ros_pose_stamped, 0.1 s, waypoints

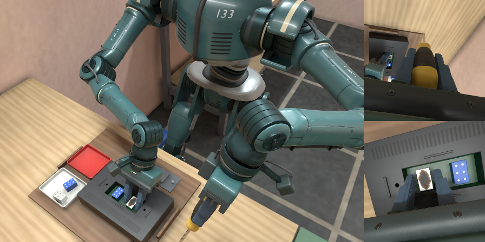R 525 45 51, 42 0 -91, 0 -100 0, 30. L 547 266 270, 36 -20 -91, 93 12 34, 29. Base. Camera 781 375 773, -58 -39 -72, -56 83 0
right_pose: {position: {x: 0.5252, y: 0.0448, z: 0.0509}, orientation: {x: -0.976, y: 0.000, z: -0.216, w: 0.001}}
right_gripper: {position: 0.0297}
left_pose: {position: {x: 0.5470, y: 0.2656, z: 0.2697}, orientation: {x: 0.661, y: 0.720, z: 0.046, w: 0.205}}
left_gripper: {position: 0.0288}
base: {forward: 0.0000, left: 0.0000, turn_left: 0.000}

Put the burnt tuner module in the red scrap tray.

right_pose: {position: {x: 0.5247, y: 0.0452, z: 0.0519}, orientation: {x: -0.976, y: 0.000, z: -0.216, w: 0.002}}
right_gripper: {position: 0.0013}
left_pose: {position: {x: 0.5467, y: 0.2653, z: 0.2697}, orientation: {x: 0.661, y: 0.720, z: 0.046, w: 0.205}}
left_gripper: {position: 0.0003}
base: {forward: 0.0008, left: -0.0006, turn_left: 0.001}
